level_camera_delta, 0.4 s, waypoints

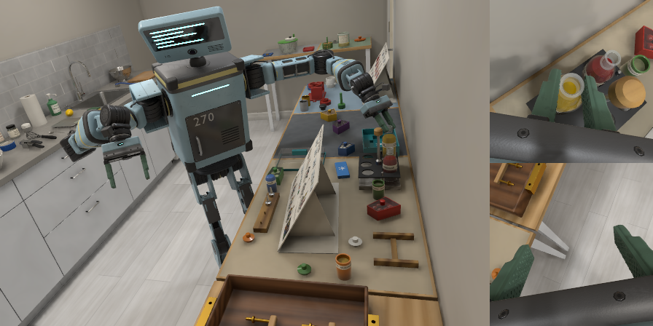R -433 482 958, 16 77 -62, -96 -1 -26, 90. L 456 624 1334, 31 73 -61, -90 1 -44, 24. Base. Camera 1682, -8 45 89, 98 17 0

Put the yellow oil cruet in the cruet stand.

R499500500498500499500 L499505501500500500492 B501499500
